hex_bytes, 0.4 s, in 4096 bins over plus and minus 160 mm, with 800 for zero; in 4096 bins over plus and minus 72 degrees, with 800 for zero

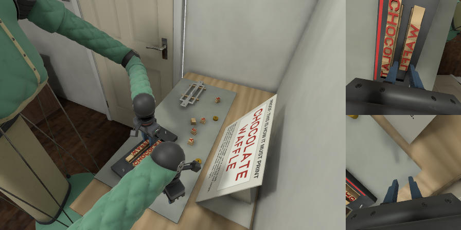R -10 626 292, 0 100 0, 51 0 -86, 28. L -105 663 555, 0 100 0, -78 0 62, 28. Base. Camera 709, 0 67 74, 100 -1 0

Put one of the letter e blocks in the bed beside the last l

80E7F6800800800800BEF7617EB6827FB801853C04800800800
